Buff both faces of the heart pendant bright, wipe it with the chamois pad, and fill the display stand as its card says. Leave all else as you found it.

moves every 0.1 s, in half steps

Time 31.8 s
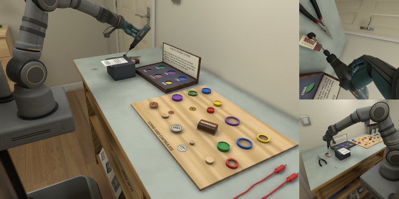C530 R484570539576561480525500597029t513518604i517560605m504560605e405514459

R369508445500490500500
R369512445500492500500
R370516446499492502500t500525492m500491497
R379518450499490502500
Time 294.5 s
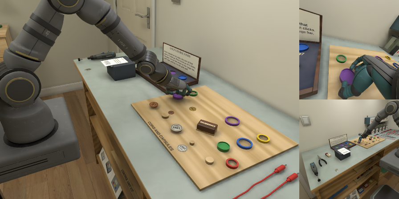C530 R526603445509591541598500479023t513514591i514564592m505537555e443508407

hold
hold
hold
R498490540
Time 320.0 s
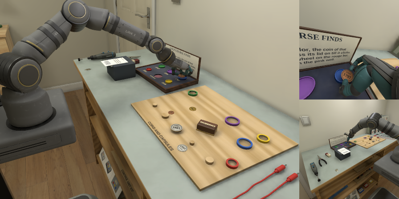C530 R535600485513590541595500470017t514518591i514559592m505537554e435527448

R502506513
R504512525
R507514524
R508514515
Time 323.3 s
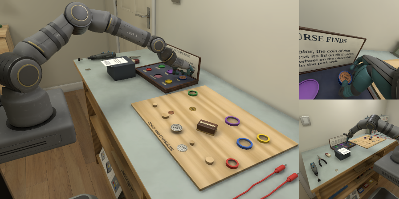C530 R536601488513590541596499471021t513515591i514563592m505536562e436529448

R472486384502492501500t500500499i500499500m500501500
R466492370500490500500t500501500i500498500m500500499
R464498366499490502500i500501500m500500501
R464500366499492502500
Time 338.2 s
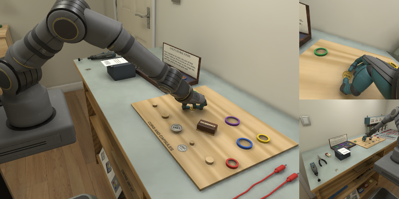C530 R538607425498590543600500505011t514522591i515555592m505537557e451519386

R500488500
hold
Rm500501498
hold
hold
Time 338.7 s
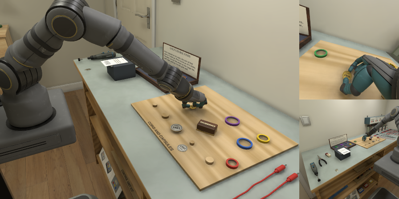C530 R538605425498590543600500505012t514522591i515555592m505537554e451518387

R488484534
R473470570
R460464606
R454470618
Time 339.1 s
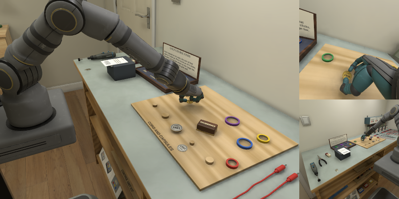C530 R535603431498590543600500505012t514522591i515555592m505538554e449515392

R453480625
R453484625
R452488626
R453492625
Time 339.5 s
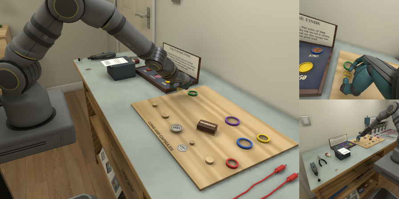C530 R527599453498590543600500505012t514522591i515555592m505538554e445510404

R456496615
R461500602
R471502578
R479506555
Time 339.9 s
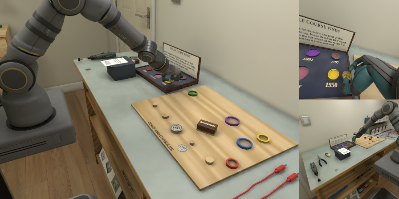C530 R520599470498590543600500505012t514522591i515555592m505538554e441509416

R488506530
hold
hold
hold
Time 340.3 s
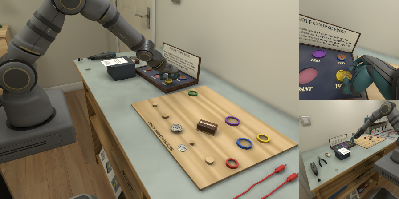C530 R519600474498590543600500505012t514522591i515555592m505538554e440510419

hold
R498506512
R496514525
R499518527
R503516515
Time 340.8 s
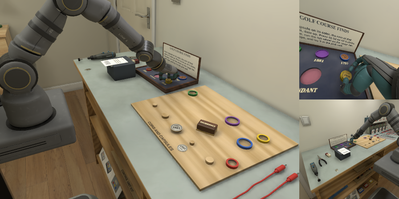C530 R519602477498590543600500505012t514522591i515555592m505538554e441511422

R507512504
hold
R504506500
Ri500497499
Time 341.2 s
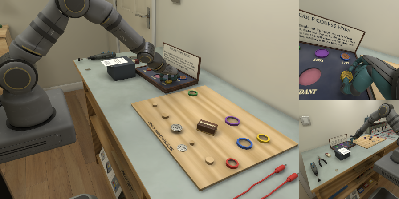C530 R519603478498590543600500505012t514522591i515555592m505538554e442512422

Rt500501500i500499500
R501500498t500499500i500501500
Rt500498500i500501500
Rt500497500i500502500
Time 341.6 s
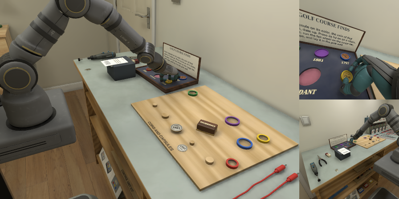C530 R519603478498590543600500505013t514521591i515556592m505538554e442513422

Rt500496501i500503500
Rt499497500
hold
Rt499498500
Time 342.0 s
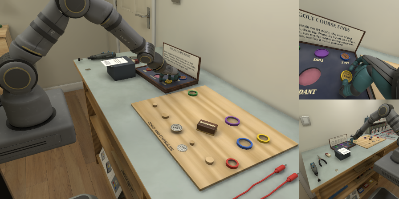C530 R519603478498590543600500505018t514518591i515559592m505538554e442513422

R501496498t499500500i500501500m500500501
R501490498t500501500m500499504
Ri499501500m500499506
Rm500499506
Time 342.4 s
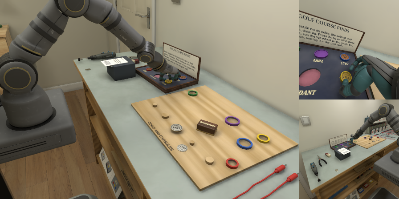C530 R519602477498590543600500505017t514518591i514560592m505536559e442512422

Rt500501500m500500504
Rm500500503
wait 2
R500490500
R499482493t500497500i500503500
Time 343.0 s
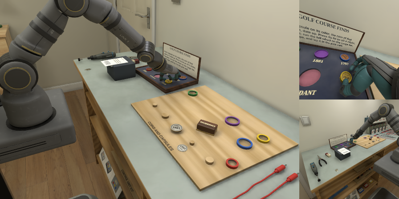C530 R519602478498590543600500505016t514519591i514560592m505536562e441512422

R500476459500502500500t499492500i499508500
R499476413500506500500t499491500i499509499
R500482379500508500500
R499488363500508500500i500503500
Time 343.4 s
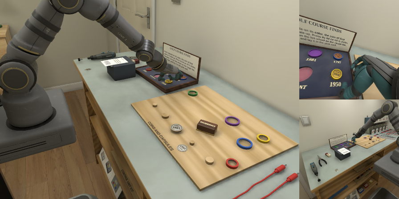C530 R519598468499590543600500503029t513511591i513568591m505536562e440508415

R497494359500508500500i500501500
R498496358
R498498358500506500500
R499500356500506500500
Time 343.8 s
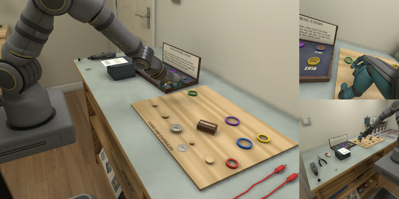C530 R519598446501591543600500499030t513510591i513569591m505536562e439506396

R499500356500506500500
R499502356499506502500
R499502356499506502500
R498504358500506500500
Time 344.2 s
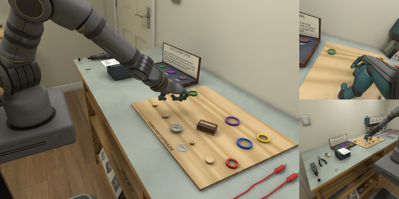C530 R519598423502591542600500496030t513510591i513569591m505536562e435507381

R498504358500508500500
R499506360500508500500
R498506369500510500500
R499508385500510500500
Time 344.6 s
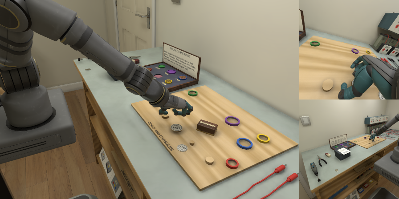C530 R518599404503591542600500493030t513510591i513569591m505536562e430509369

R498508412500508500500
R499508438
R499508468
R501504485500502500500
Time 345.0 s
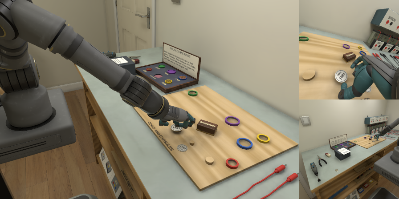C530 R518600390505590542599500489030t513510591i513569591m505536562e427511364

hold
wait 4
R501500503
hold
hold
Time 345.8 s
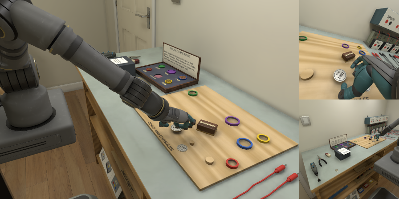C530 R518600389506590542599500488030t513510591i513569591m505536562e427512364

R505510521t500501500i500498500
R507518538499500502500t500504500i500496500m500500498
R508524539t500501500i500499500m500501500
R504522525m500500501
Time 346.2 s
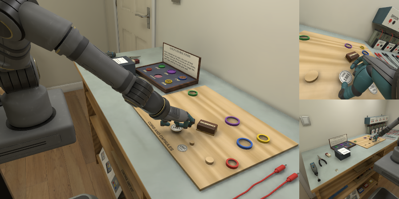C530 R519603393505591542599500488027t513512591i513567591m505537562e430512365

R502518508i500501500m500500501
hold
R502506501
hold
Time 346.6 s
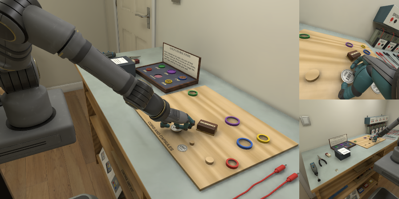C530 R519605394505591542599500488028t513511591i513568591m505537563e431513365

hold
R500500500t501503500i500497500
Rt501506500i500495500
hold
Ri501495500
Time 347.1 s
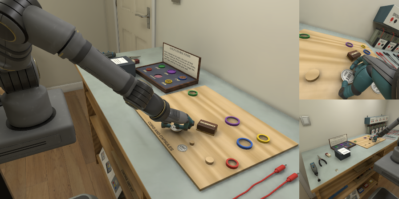C530 R519605394505591542599500488023t513514591i513564591m505537562e431513365

hold
Ri500498500
Rt500498500
Rt500501499i500497499m500500497
hold
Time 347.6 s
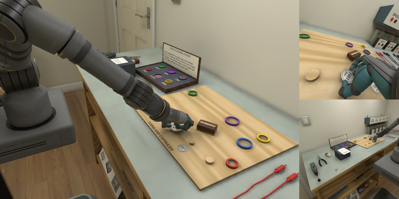C530 R519605394505591542599500488020t514515591i514561591m505537562e431513365

Rt500504499i501495499
Rt500503499m500500497
R502492501t500502499i501496499
R502486501
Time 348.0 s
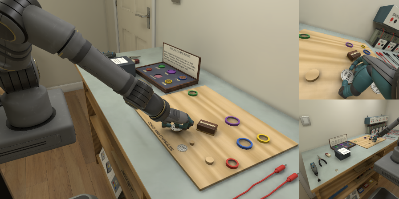C530 R519604394505591542599500488020t514516591i514561592m505537558e431513365

R502486501m500500499
R500490500
hold
hold
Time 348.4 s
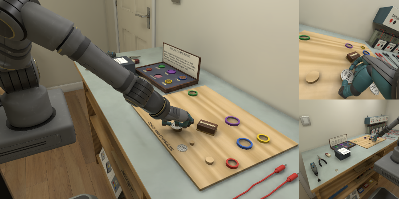C530 R519603394505591542599500488020t514516591i514561592m505537557e430512366

hold
R502490542
R505482583500502500500
R506478622500504500500
R506482635
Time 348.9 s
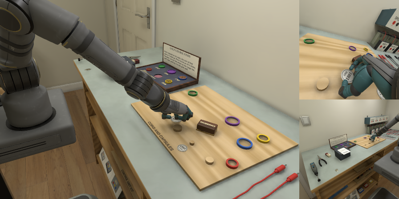C530 R520601403505591542599500487020t514516591i514561592m505537557e432509371

R505486637
R507490638500502500500
R507492638
R507492638501504498500
